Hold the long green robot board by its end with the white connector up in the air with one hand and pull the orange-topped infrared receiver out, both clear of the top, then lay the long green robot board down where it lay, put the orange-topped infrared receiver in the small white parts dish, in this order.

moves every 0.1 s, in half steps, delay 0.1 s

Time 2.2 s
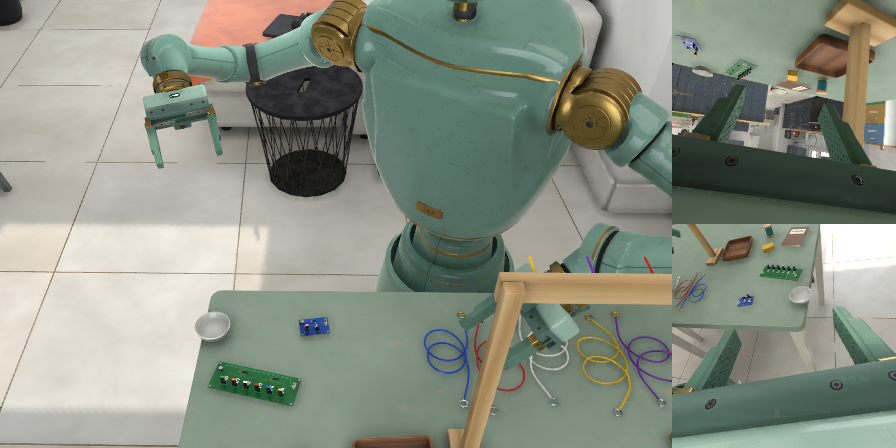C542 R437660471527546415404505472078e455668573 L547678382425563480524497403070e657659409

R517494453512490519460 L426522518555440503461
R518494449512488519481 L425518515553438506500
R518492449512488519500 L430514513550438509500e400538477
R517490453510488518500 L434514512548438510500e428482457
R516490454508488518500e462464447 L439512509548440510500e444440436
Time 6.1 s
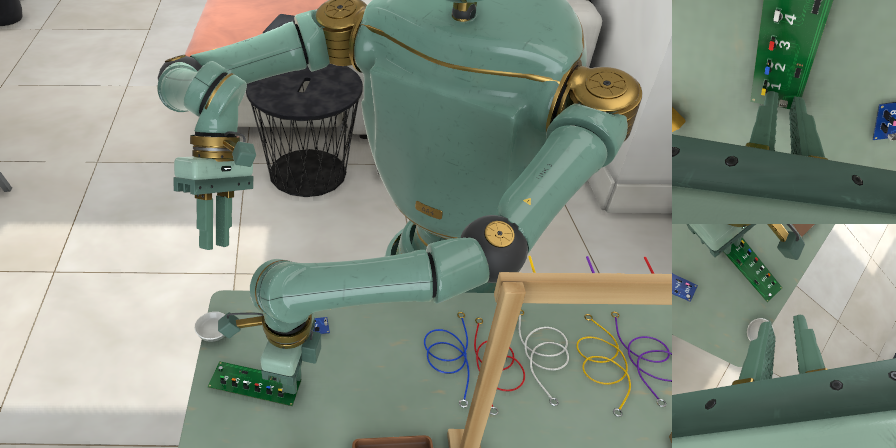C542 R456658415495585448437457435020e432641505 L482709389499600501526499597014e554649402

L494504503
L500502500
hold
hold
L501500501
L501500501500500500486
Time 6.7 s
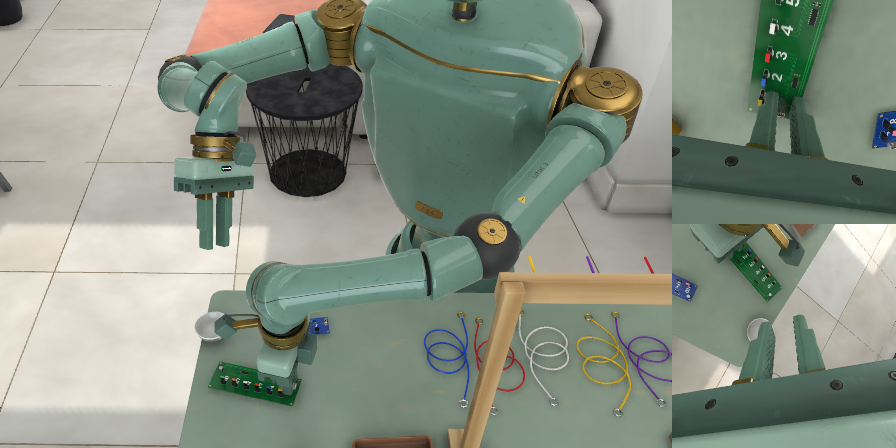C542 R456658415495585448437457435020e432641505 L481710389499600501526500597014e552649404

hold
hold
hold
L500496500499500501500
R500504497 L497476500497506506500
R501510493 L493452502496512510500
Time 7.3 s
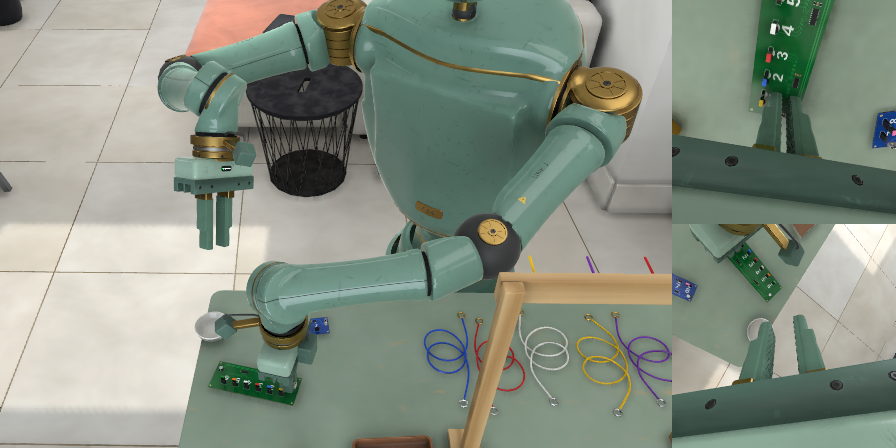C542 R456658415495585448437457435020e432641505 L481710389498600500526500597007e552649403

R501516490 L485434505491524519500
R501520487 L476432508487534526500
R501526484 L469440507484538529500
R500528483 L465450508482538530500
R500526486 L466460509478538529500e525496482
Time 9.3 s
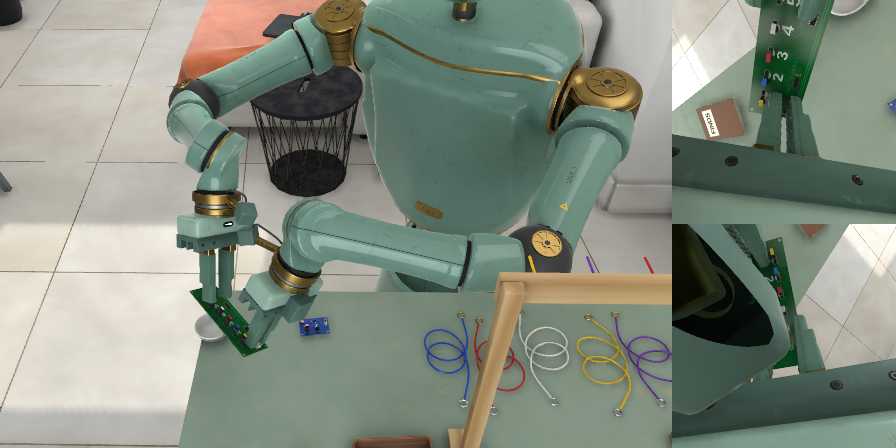C542 R456676404496586448437458435020e437650499 L469685392455588485563543565007e565645392

hold
hold
hold
R500498500500500500480
R500496497
R501494499
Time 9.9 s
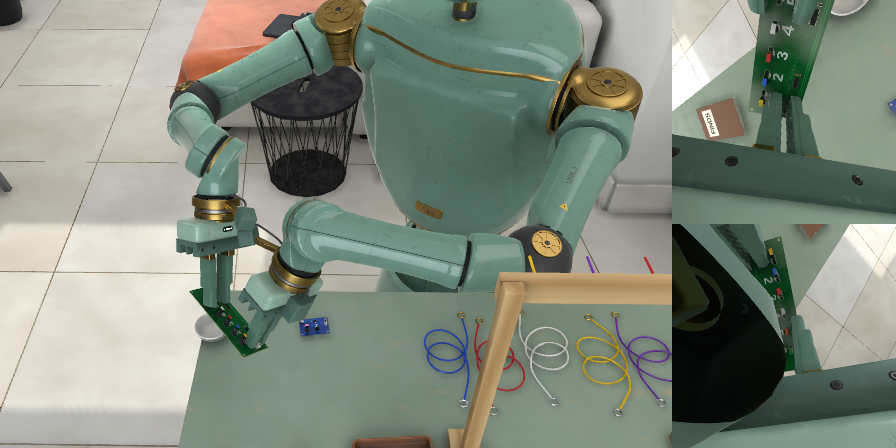C542 R455677403496585448437458435004e437650499 L469685392455588485563543565007e565645392

R504492501
R506490503
R507486501
R509482503
R510480504
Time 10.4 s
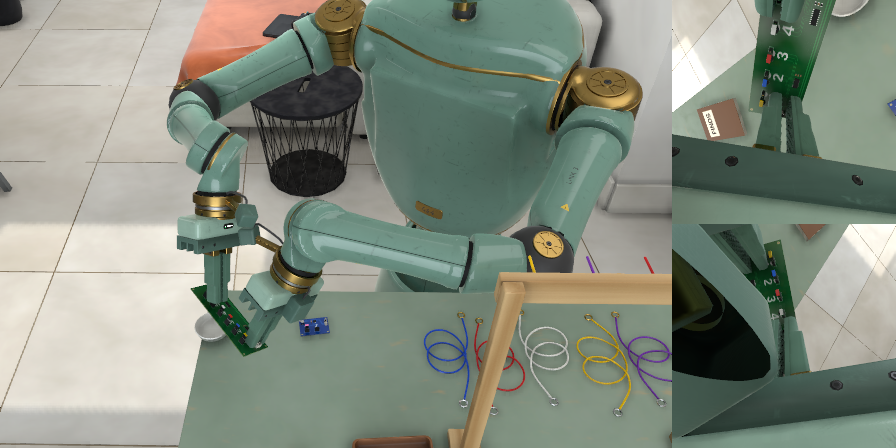C542 R456675403496586448437458435004e437649498 L469685392454588486562543565007e566645392

R510478504
R510480504
hold
R503496503
hold
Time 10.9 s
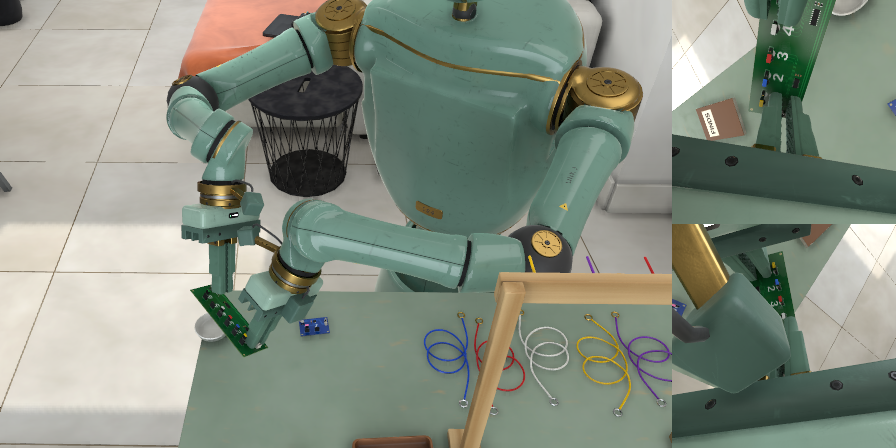C542 R458671404496585448437458435004e437647497 L469685392455588485563543565007e565645392

hold
R502496504500508492500 L506510500505492494500
R502498510500518486500 L511522500512482487500
R495514520499530477500 L518530498519474480500
R485530527499538472500 L528534496521468475500
R475546532499538472500e501550540 L534536493520464473500
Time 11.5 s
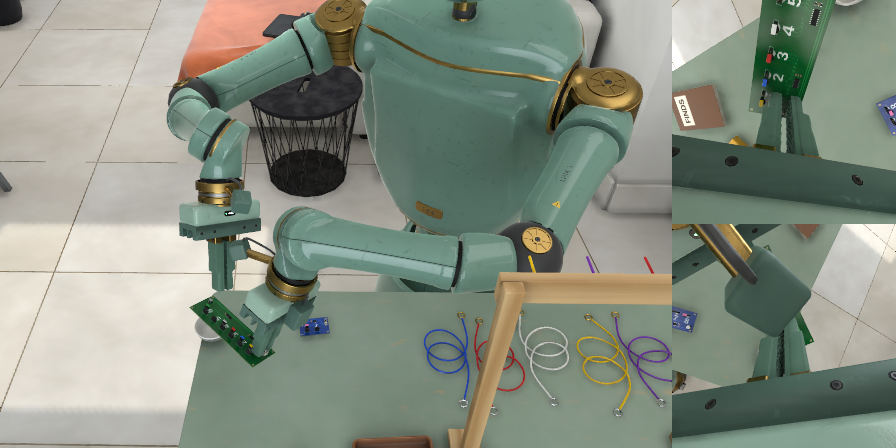C542 R458673407499586448423466446004e436649499 L472690391467594489557529577007e563645394

R473554532501534476500 L534538493520462473500
R473560529501532476500 L532546492518464470500
R475560526501532476500 L530552495513466471500
R475560523502532477500 L521552498511470477500
R479556519501532479500 L514546500507478484500
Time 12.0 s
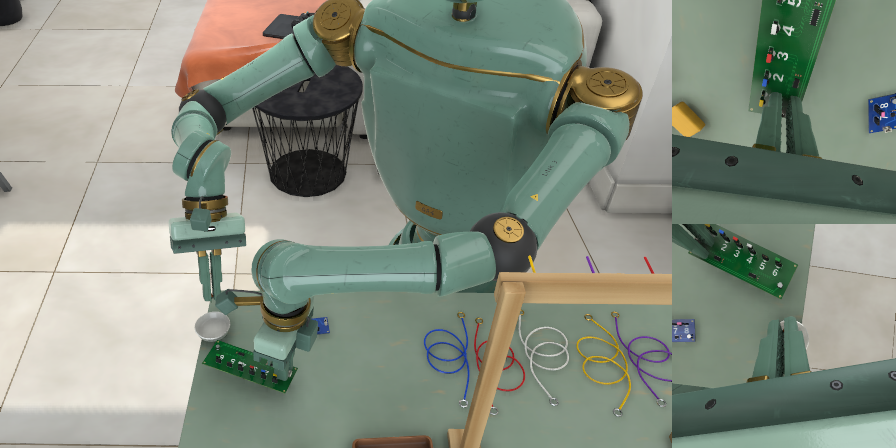C542 R450688414503586448404487473004e437661510 L480703389494600498532504595007e556645399

R488542513501526482500 L507534501503490491500
R495528509500520486500 L501522501
R499512504501512493500
hold
R500498500500500500500
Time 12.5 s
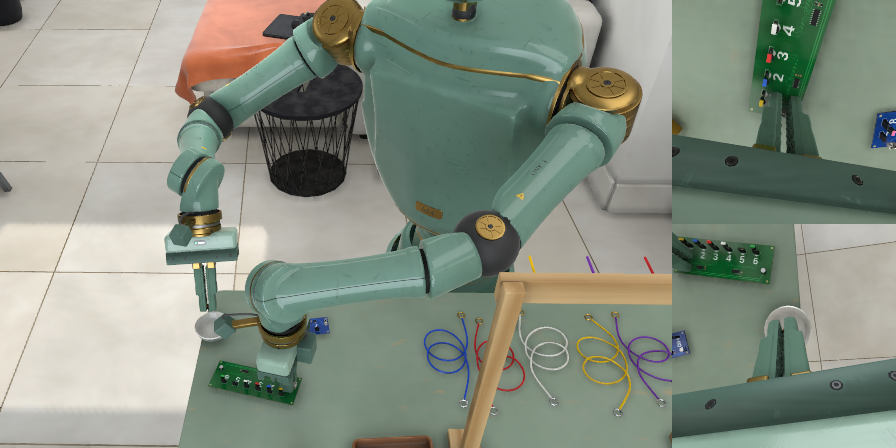C542 R448696417504585448400500491004e440668515 L481710389500600500526500597007e552648404

hold
hold
R501498501 L501500501500500500510
L501500501500500500505
R501500501 L503498500
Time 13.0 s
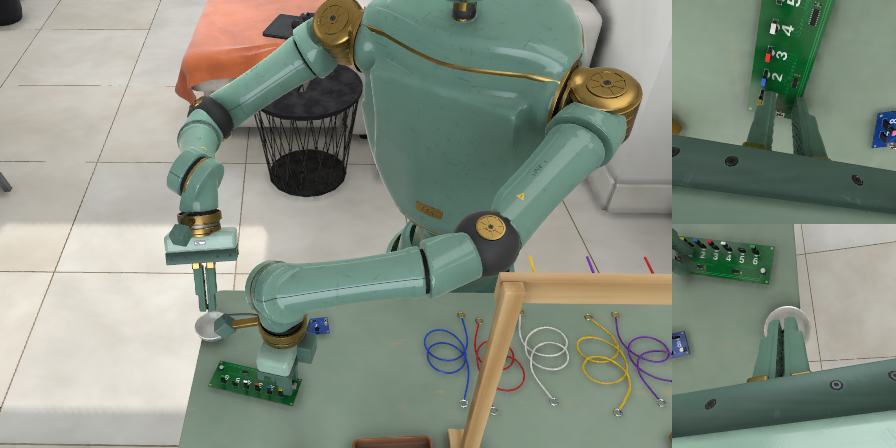C542 R448696417504585448400500491004e440668515 L481710389500600500526500597017e552648403

R503510500 L508492497
R504522498 L515484495
R506530497 L515464495
R504534498 L510442495
R501532501 L491422489
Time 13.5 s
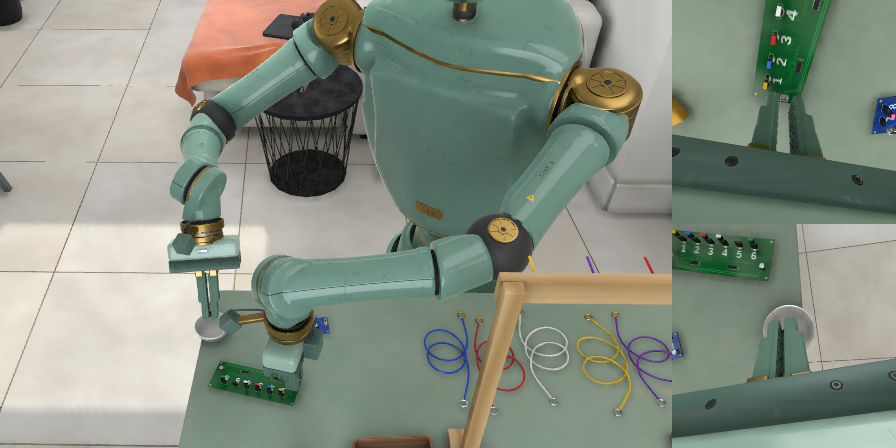C542 R448701416505586448400500491004e441670515 L483705388499600500526500597012e555646400

R500526503 L474416481
R500520500 L466430481
R500514500 L470452485
L483474489
hold
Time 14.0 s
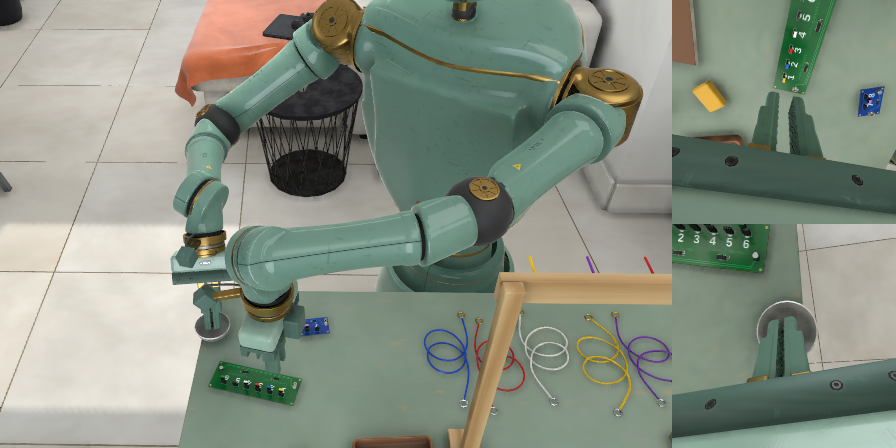C542 R448707416504585448400500491004e442672516 L477688384500600500526500597012e547634405

R501500501
hold
R501500501500500500514
L501500501500498500500
R500500500
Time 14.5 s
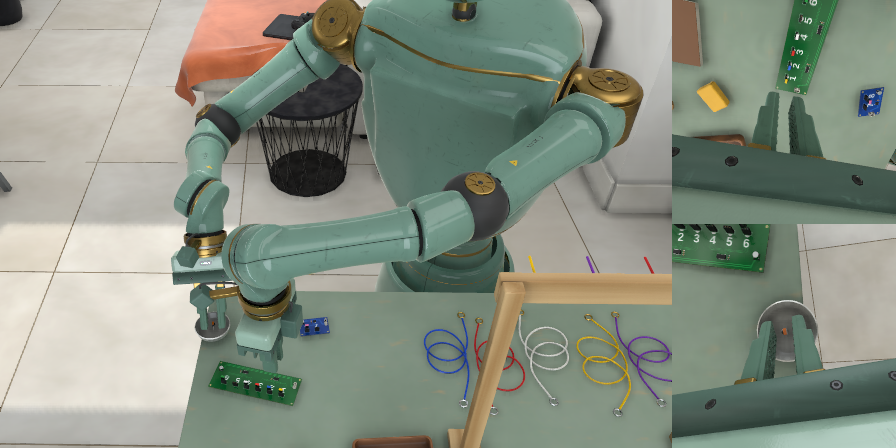C542 R448707416504585448400500491018e442673516 L477688384500600500526500597012e546633406

hold
R500494500
R500474500
R498448496e493482487
R491426483e488470472
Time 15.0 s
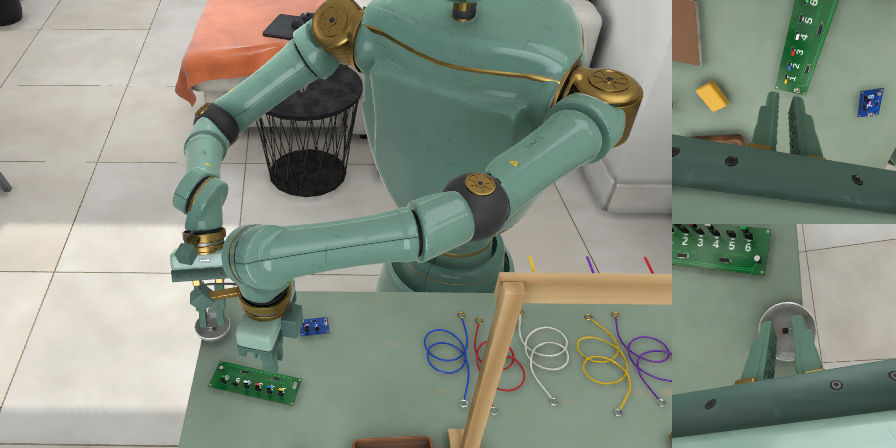C542 R448704416504585448400500491018e442672516 L477688384500600500525500597012e546633406

R485416469e486460457
R482428464
R485450469 L500498500
R491474483
R497490494500500500500
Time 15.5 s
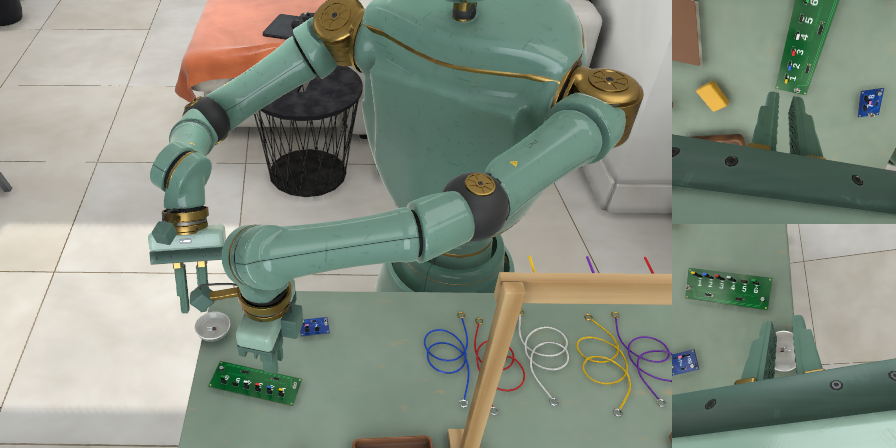C542 R444687409505585448400500491018e439663507 L477688384500600500525500597012e546633406

hold
hold
hold
hold
hold
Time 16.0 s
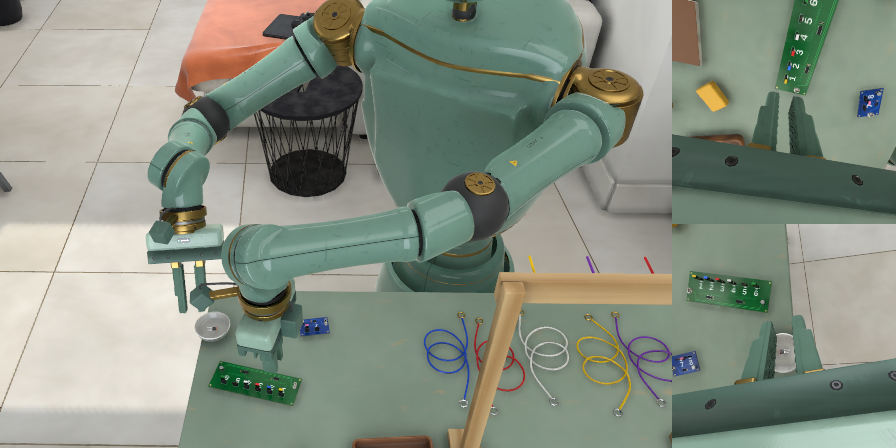C542 R444687409505585448400500491018e439662506 L477688384500600500525500597012e546633406

hold
hold
hold
hold
hold
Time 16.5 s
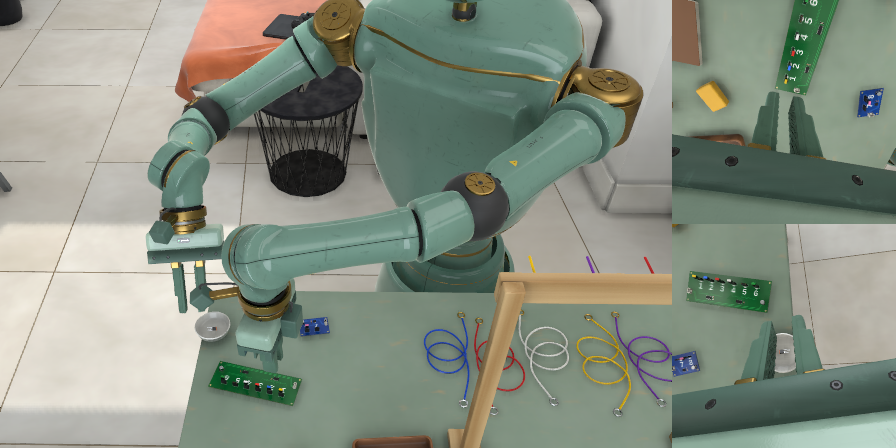C542 R444687409505585448400500491018e439662506 L477688384500600500525500597012e546633406

done
